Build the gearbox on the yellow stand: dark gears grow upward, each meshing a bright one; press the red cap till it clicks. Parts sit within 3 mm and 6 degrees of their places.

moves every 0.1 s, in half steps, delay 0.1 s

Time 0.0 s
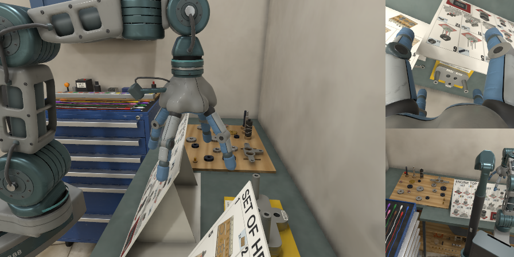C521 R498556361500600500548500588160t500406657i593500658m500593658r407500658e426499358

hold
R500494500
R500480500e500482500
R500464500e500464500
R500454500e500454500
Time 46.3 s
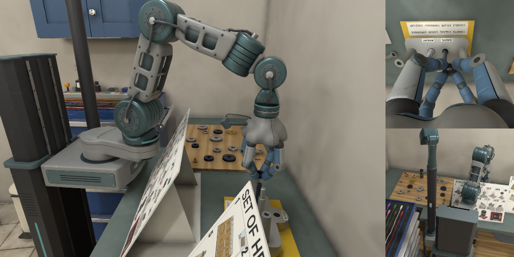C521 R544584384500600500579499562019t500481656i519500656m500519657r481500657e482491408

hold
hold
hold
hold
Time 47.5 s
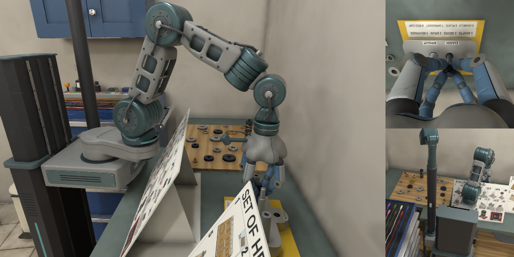C521 R544597383500600500578500563019t500481656i519500657m500519656r481500656e487494406

R500556500
R500544500
R500528500
R500514500
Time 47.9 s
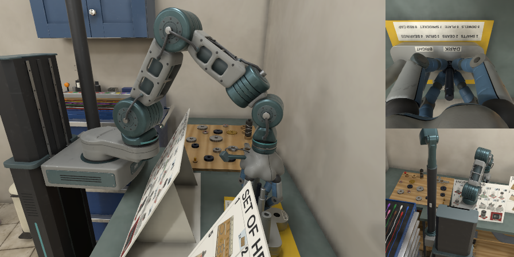C521 R544607383500600500578500563019t500481656i519500657m500519656r481500656e492496404

R500506500
hold
hold
hold
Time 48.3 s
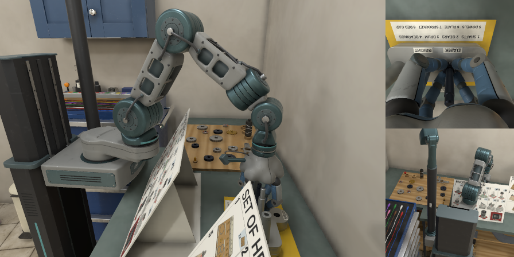C521 R544608383500600500578500563019t500481656i519500657m500519656r481500656e492497404

R500498500t500505497i490500495m500490495r510500495
R500496500t500501500i499500500m500500499r499500500
R500488500t500498500i502500500m500502500r498500500
R500476500t500496500i504500500m500504500r496500500
R500456500t500489500i512500500m500511500r490500500
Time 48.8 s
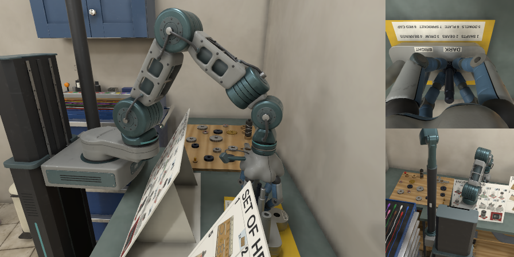C521 R545605383500600500578500563024t500478656i521500657m500522657r478500657e491496405

R498436500t500476501i525500500m500524500r477500500
R498420502t500478501m500522500r478500500
R500416508i516500500m500516500r484500500
R497434525
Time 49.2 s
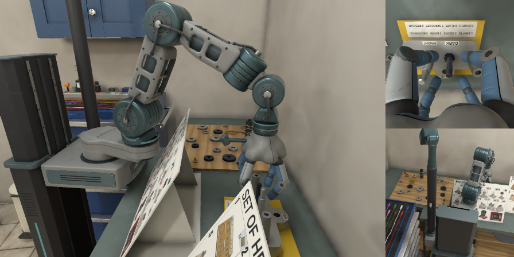C521 R544589384501600500578500563069t500455657i544500657m500544657r456500657e484492408

R495458546
R492488573
R490508594
R488518602
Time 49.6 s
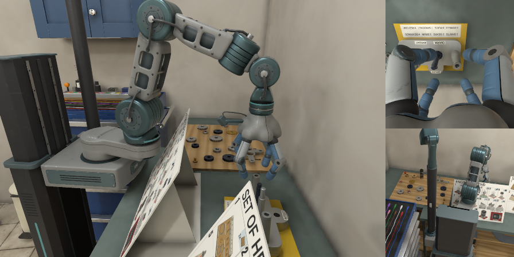C521 R543585398500600499578500563073t500454657i546500657m500546657r454500657e479489415

R488518604
R488518606
R486520607
R486520607
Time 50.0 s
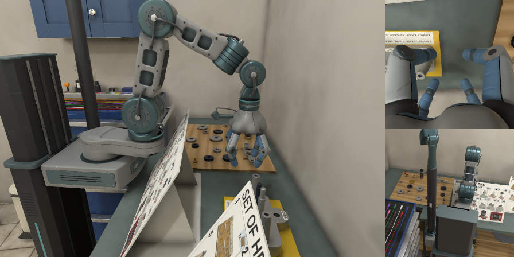C521 R540589421500600499578500563073t500454657i546500657m500546657r454500657e478488425

R488520604
R488520606
R486520607
R486518605
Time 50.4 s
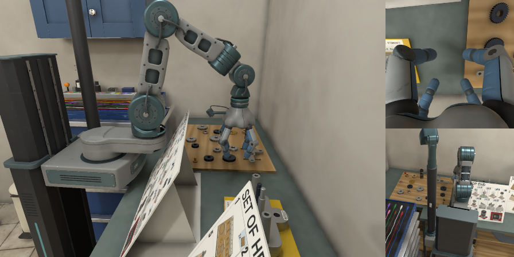C521 R538594444500600499578500562073t500454657i546500657m500546657r454500657e478488435

R488518604
R488520604
R488520606
R486520607
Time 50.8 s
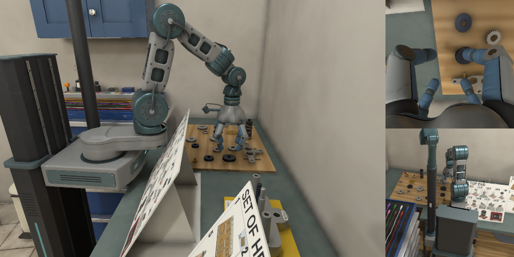C521 R535598466500600499578500562073t500454657i546500657m500546657r454500657e481489447

R486520605
R488520604
R488518604
R488518606
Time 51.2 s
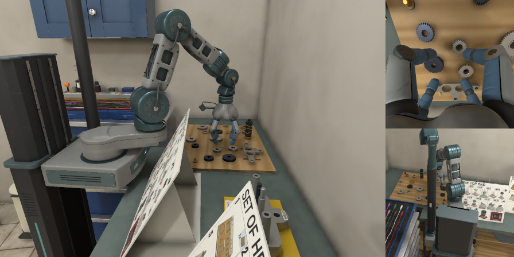C521 R533602489500600499578500562073t500454657i546500657m500546657r454500657e484492460

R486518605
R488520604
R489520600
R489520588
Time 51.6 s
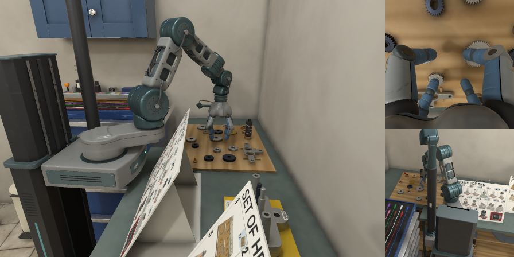C521 R530606511500600499578501563073t500454657i546500657m500546657r454500657e487497475

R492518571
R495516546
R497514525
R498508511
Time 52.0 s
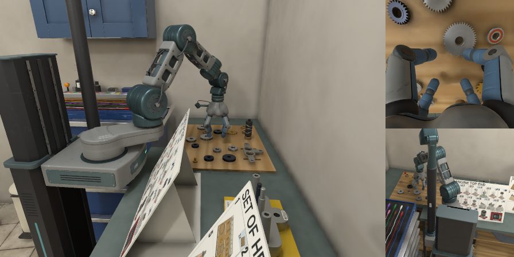C521 R529610523500600499578501563073t500454657i546500657m500546657r454500657e488501483

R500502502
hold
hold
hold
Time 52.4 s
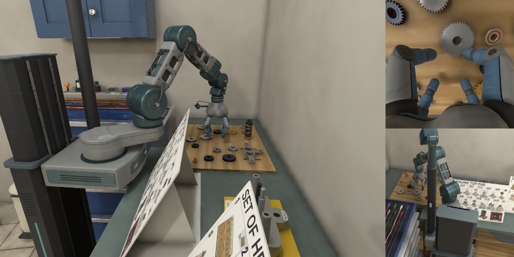C521 R529610523500600500578500563073t500454657i546500657m500546657r454500657e488501483

R492498502500498500500
R483498505500494500500
R470496512500486500500
R462494514500480500500
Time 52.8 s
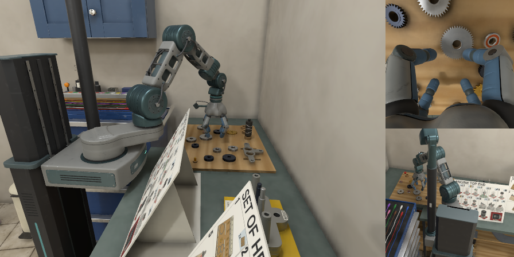C521 R526610524500600500575500566073t500454657i546500657m500546657r454500657e486500484

R458494514500478500500
R460496514500480500500
R468504512500484500500
R481508508500490500500
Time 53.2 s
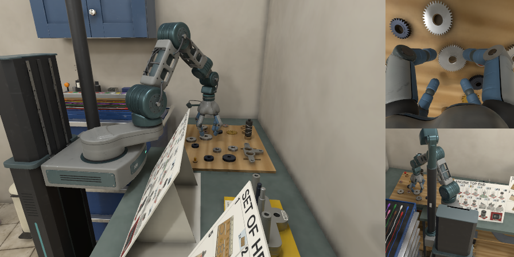C521 R518609527501600500564500577073t500454657i546500657m500546657r454500657e482498485

R491506504
hold
R500500500
hold
R502502498
R500514500
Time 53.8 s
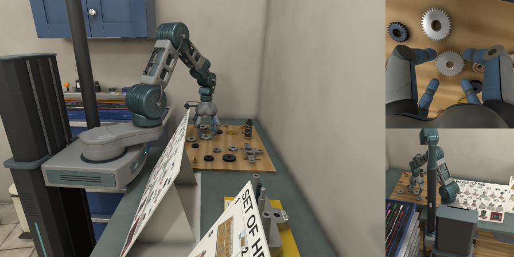C521 R516610528500600500563500578073t500454657i546500657m500546657r454500657e482498485

R500526500
R500530500
R500524500
R500514498
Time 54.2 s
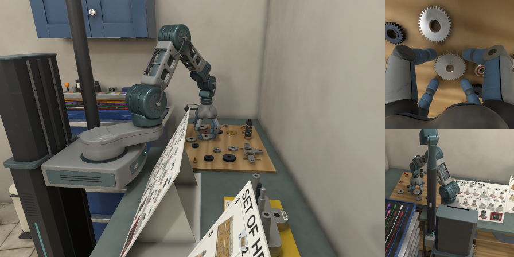C521 R516615528500600500563500578073t500454657i546500657m500546657r454500657e483501488

hold
hold
R500502500t500504500i496500500m500496500r504500500
hold
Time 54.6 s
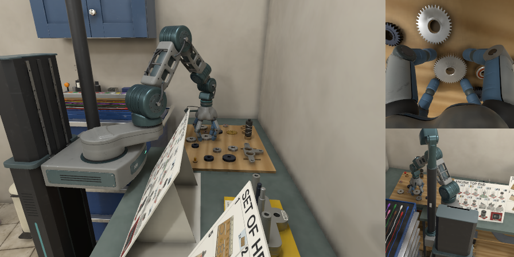C521 R516616528500600500563500578073t500454657i546500657m500546657r454500657e484501488

R500504500t500504500
Rt500504500i496500500m500496500r504500500
Rt500504500i496500500m500496500
Rt500504500i496500500r504500500
Rt500504500i496500500m500496500r504500500
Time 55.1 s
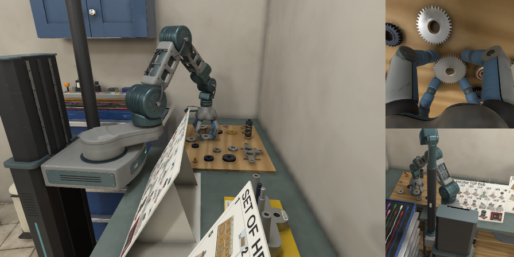C521 R516616528500600500563500578062t500460657i541500657m500541657r460500657e484501488

Rt500504500i496500500r500500501
Rt500504500i496500500m500501500r498500500
R502502500t500502499m500497499r503500499
R502492498t500507498i489500497m500488497r513500497
R503480493t500512496i481500494m500479494r521500494
R504464479t500513495i479500492m500477492r521500492
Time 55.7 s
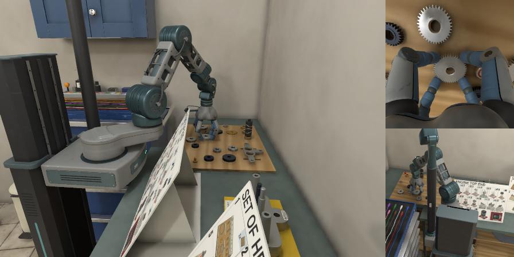C521 R517615527500600500563500578057t500463657i539500657m500539657r462500657e483500487

R506454460r520500493
R512452435500502500500t500512496
R516456413
R517458403500502500500e482472428
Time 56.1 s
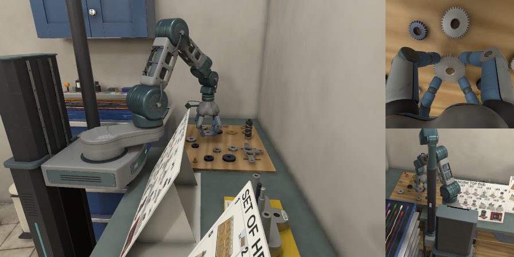C521 R519605514501600500564500577056t500463656i538500657m500539657r462500657e480494474

R517460401500504500500e478474429
R516458403
R517458401498504502500
R519458400498504502500
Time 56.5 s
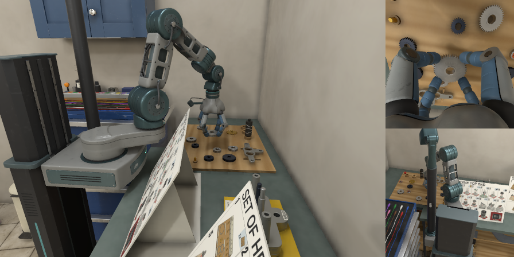C521 R522597493500600500566499576056t500463656i538500657m500539657r462500657e475489459

R519460402500504500500
R517458403500506500500
R517458401498506500500
R517458401498504500500
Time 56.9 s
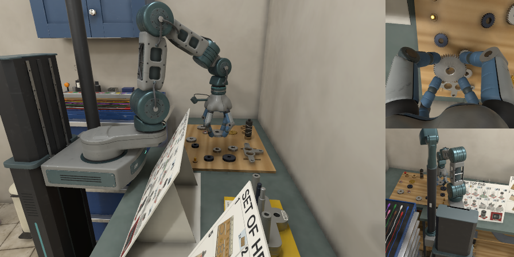C521 R526588472500600501568499573056t500463656i538500657m500539657r462500657e469487445

R517460401498504500500
R519464400500506500500
R519470398500506500500
R518480396498506500500
